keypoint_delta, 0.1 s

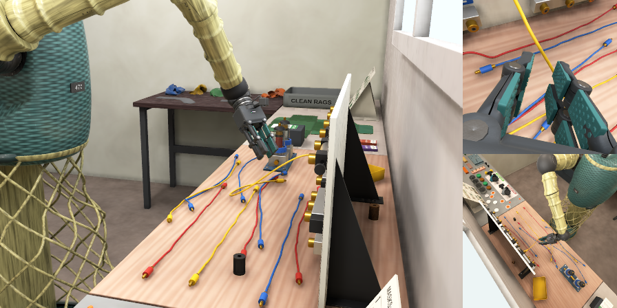R 104 364 1345, 41 71 -57, -82 0 -58, 26. Camera 527, 0 27 96, 100 0 0

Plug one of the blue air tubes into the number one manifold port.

R492514518480500480473500493
